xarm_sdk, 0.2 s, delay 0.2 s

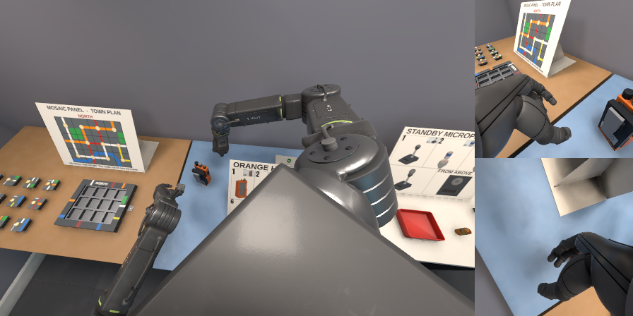R 474 -321 143, 62 -20 -76, -65 40 -64, 35, tips 13 16 105, 20 63 105, 5 63 105, -8 34 55, -18 33 50. L 440 -64 141, 17 -52 -84, -94 -33 2, 26, tips 13 -13 104, 13 -66 105, 5 -36 62, -8 -34 55, -18 -33 50. Base. Head -45 57. Camera 103 -51 738, 38 -39 -84, -71 -70 0
right.set_servo_cartesian([474.1, -321.0, 142.7, -139.7, 7.0, -115.7])
right.set_gripper_position(364)
right.move_thumb(12.8, 15.9, 104.7)
right.move_index(20.3, 63.0, 105.2)
right.move_middle(4.9, 63.1, 105.4)
right.move_ring(-8.2, 33.5, 55.1)
right.move_little(-17.7, 32.8, 49.6)
left.set_servo_cartesian([439.7, -63.5, 141.4, 178.7, -33.3, -69.7])
left.set_gripper_position(270)
left.move_thumb(13.0, -12.9, 104.5)
left.move_index(13.1, -65.9, 105.3)
left.move_middle(5.4, -36.4, 61.9)
left.move_ring(-8.4, -34.2, 55.0)
left.move_little(-18.0, -32.5, 49.9)
base.move(0.0, 0.0, 0.0)
head.move(-45.3, 57.0)

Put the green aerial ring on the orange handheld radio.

right.set_servo_cartesian([393.0, -409.5, 106.8, -145.4, -12.1, -91.8])
right.set_gripper_position(366)
right.move_thumb(12.9, 15.5, 104.7)
right.move_ring(-8.2, 33.6, 55.1)
right.move_little(-17.5, 32.8, 49.7)
left.set_servo_cartesian([439.6, -63.5, 141.4, 178.7, -33.3, -69.7])
left.set_gripper_position(269)
left.move_thumb(13.0, -12.8, 104.5)
left.move_index(13.1, -66.6, 105.2)
left.move_middle(5.5, -36.3, 61.4)
left.move_ring(-8.4, -34.2, 54.6)
left.move_little(-17.4, -32.5, 49.4)
base.move(0.1, -0.1, 0.0)
head.move(-45.2, 57.0)
